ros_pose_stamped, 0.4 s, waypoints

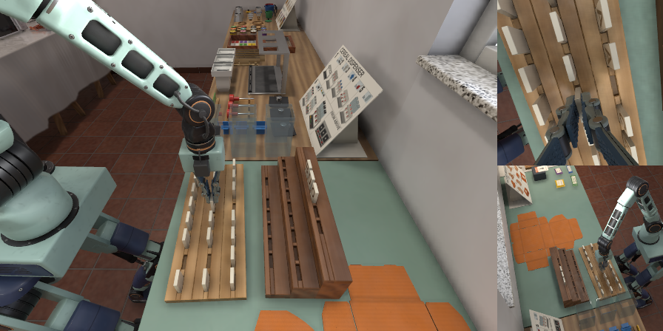R 394 118 73, 0 0 -100, 100 7 0, 7. Base. Camera 518 -292 580, -3 72 -69, 100 3 -2
pose: {position: {x: 0.3941, y: 0.1178, z: 0.0735}, orientation: {x: 0.683, y: 0.730, z: 0.002, w: 0.001}}
gripper: {position: 0.0067}
base: {forward: 0.0000, left: 0.0000, turn_left: 0.000}

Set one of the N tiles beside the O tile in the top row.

pose: {position: {x: 0.5108, y: 0.0836, z: 0.1551}, orientation: {x: 0.689, y: 0.724, z: 0.003, w: 0.001}}
gripper: {position: 0.0000}
base: {forward: -0.0002, left: 0.0002, turn_left: 0.000}
